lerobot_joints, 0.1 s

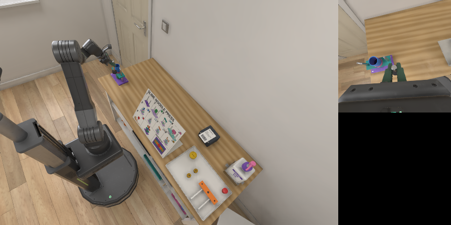R joints -67 38 82 -38 56 -83, 437 455 1036, 53 -6 -85, -16 -99 -3, 11. Torso joints 462. Base. Camera 73 -548 1928, 42 38 -83, 78 -61 11
{"j1.pos": -66.6, "j2.pos": 37.6, "j3.pos": 82.1, "j4.pos": -37.9, "j5.pos": 56.2, "j6.pos": -83.4, "grip.pos": 10, "t1.pos": 461.9, "forward.pos": 0.0, "left.pos": 0.0, "turn_left.pos": 0.0}

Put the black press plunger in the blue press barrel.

{"j1.pos": -68.0, "j2.pos": 43.6, "j3.pos": 72.3, "j4.pos": -38.0, "j5.pos": 58.3, "j6.pos": -88.5, "grip.pos": 0, "t1.pos": 462.0, "forward.pos": 0.2, "left.pos": 0.2, "turn_left.pos": 0.0}
